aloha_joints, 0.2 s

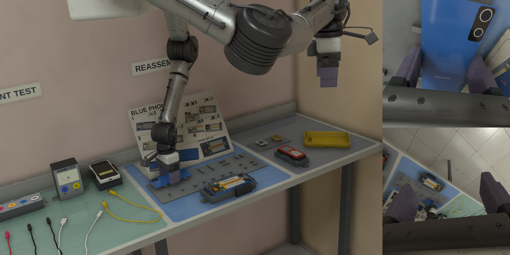R joints 56 12 -71 86 56 -97 66, 508 3 443, 0 0 -100, 0 -100 0, 94. L joints 1 32 -102 72 -8 -41 -30, -17 226 23, 0 0 -100, -70 72 0, 69. Torso joints 737. Camera 398 -1025 721, -23 90 -36, 97 20 -10
[0.016, 0.562, -1.773, 1.265, -0.140, -0.712, -0.521, 0.73, 0.976, 0.213, -1.245, 1.504, 0.975, -1.687, 1.158, 1.00, 0.737]

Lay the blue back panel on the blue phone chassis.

[0.016, 0.562, -1.773, 1.265, -0.140, -0.712, -0.521, 0.67, 0.976, 0.213, -1.245, 1.504, 0.975, -1.687, 1.158, 1.00, 0.737]
